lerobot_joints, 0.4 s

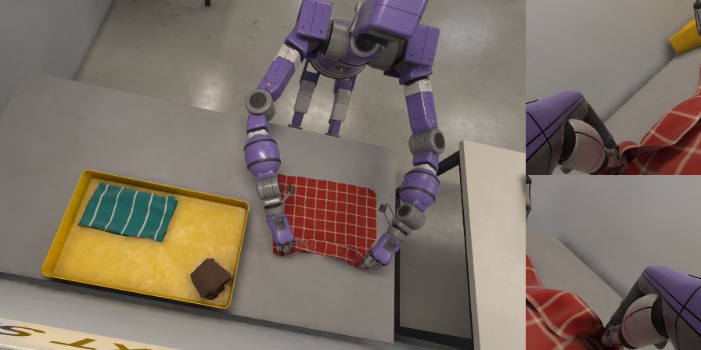R joints 107 26 -72 49 88 -22 -18, 804 -123 828, 42 22 -88, 78 41 47, 0, tips 15 43 125, 16 57 127, 7 45 63, -10 43 56. L joints 103 26 -59 49 84 -28 -25, 803 152 828, 42 -22 -88, -78 42 -47, 0, tips 16 -47 124, 16 -61 125, 7 -45 63, -10 -44 56. Torso joints 290. Base. Camera 985 -297 1882, -37 5 -93, -17 98 12
{"right_j1.pos": 107.3, "right_j2.pos": 25.6, "right_j3.pos": -72.3, "right_j4.pos": 48.9, "right_j5.pos": 87.9, "right_j6.pos": -22.4, "right_j7.pos": -18.0, "right_grip.pos": 0, "right_thumb_x.pos": 15.2, "right_thumb_y.pos": 43.5, "right_thumb_z.pos": 125.3, "right_index_x.pos": 15.8, "right_index_y.pos": 56.8, "right_index_z.pos": 126.9, "right_middle_x.pos": 6.5, "right_middle_y.pos": 44.8, "right_middle_z.pos": 62.9, "right_ring_x.pos": -9.9, "right_ring_y.pos": 42.6, "right_ring_z.pos": 55.7, "left_j1.pos": 102.6, "left_j2.pos": 26.3, "left_j3.pos": -59.2, "left_j4.pos": 48.7, "left_j5.pos": 83.7, "left_j6.pos": -28.3, "left_j7.pos": -24.7, "left_grip.pos": 0, "left_thumb_x.pos": 15.8, "left_thumb_y.pos": -47.2, "left_thumb_z.pos": 123.9, "left_index_x.pos": 15.6, "left_index_y.pos": -60.5, "left_index_z.pos": 124.6, "left_middle_x.pos": 6.9, "left_middle_y.pos": -45.2, "left_middle_z.pos": 62.9, "left_ring_x.pos": -9.8, "left_ring_y.pos": -43.6, "left_ring_z.pos": 55.5, "t1.pos": 289.6, "forward.pos": 0.0, "left.pos": 0.0, "turn_left.pos": 0.0}

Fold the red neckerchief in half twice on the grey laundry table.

{"right_j1.pos": 107.3, "right_j2.pos": 28.5, "right_j3.pos": -74.6, "right_j4.pos": 54.6, "right_j5.pos": 82.6, "right_j6.pos": -21.4, "right_j7.pos": -10.0, "right_grip.pos": 0, "right_thumb_x.pos": 17.7, "right_thumb_y.pos": 70.4, "right_thumb_z.pos": 113.2, "right_index_x.pos": 21.6, "right_index_y.pos": 24.9, "right_index_z.pos": 111.9, "right_middle_x.pos": 6.6, "right_middle_y.pos": 44.5, "right_middle_z.pos": 63.4, "right_ring_x.pos": -9.8, "right_ring_y.pos": 42.7, "right_ring_z.pos": 55.7, "left_j1.pos": 102.0, "left_j2.pos": 29.1, "left_j3.pos": -61.3, "left_j4.pos": 53.9, "left_j5.pos": 80.8, "left_j6.pos": -27.5, "left_j7.pos": -18.9, "left_grip.pos": 0, "left_thumb_x.pos": 17.3, "left_thumb_y.pos": -69.5, "left_thumb_z.pos": 113.3, "left_index_x.pos": 19.5, "left_index_y.pos": -38.2, "left_index_z.pos": 115.1, "left_middle_x.pos": 6.9, "left_middle_y.pos": -45.2, "left_middle_z.pos": 62.9, "left_ring_x.pos": -9.8, "left_ring_y.pos": -43.6, "left_ring_z.pos": 55.5, "t1.pos": 289.5, "forward.pos": 8.5, "left.pos": 0.0, "turn_left.pos": 0.0}
